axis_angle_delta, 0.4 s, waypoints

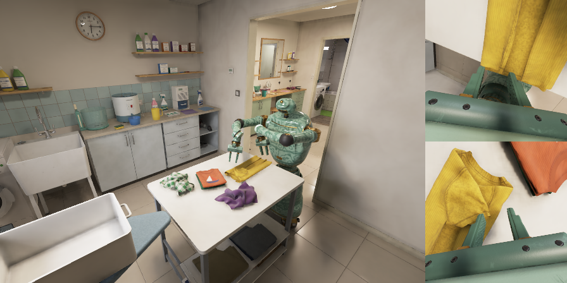R 698 -51 897, 29 10 -95, 75 -65 16, 40. L 381 -1 879, -1 35 -94, 7 -93 -35, 41. Base. Camera 1607 932 1637, -54 -74 -40, -80 60 -2

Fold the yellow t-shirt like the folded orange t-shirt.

right position: -0.8 -0.9 0.5; rotation: 0.16 0.20 -0.97 24.3; gripper: 4.3
left position: 3.8 3.3 1.1; rotation: -0.52 -0.17 0.84 14.4; gripper: 4.3
base: 0.0 0.0 0.0
